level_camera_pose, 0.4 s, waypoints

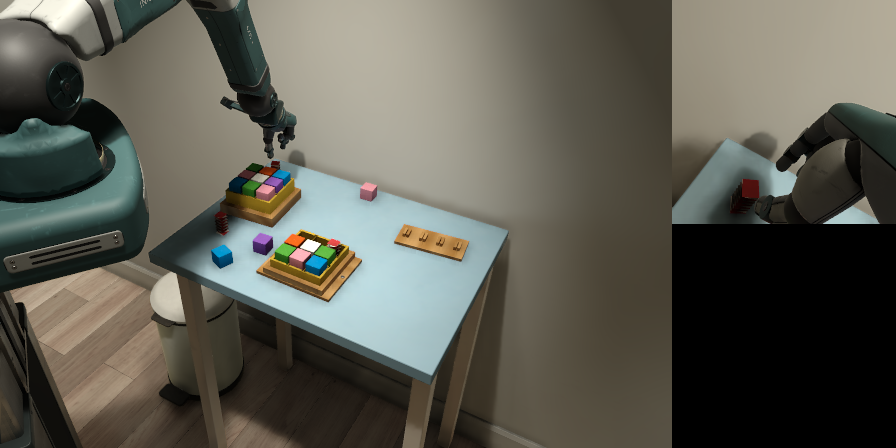R -128 649 1195, -15 97 19, 56 -7 82, 18, tips 15 24 124, 15 70 126, 7 43 74. Base. Camera 743, 1 59 81, 100 -2 0
R468662549485597519556493582018t500500500i500500500m500500500 B500500500

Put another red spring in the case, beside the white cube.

R466664552508600501519497598018
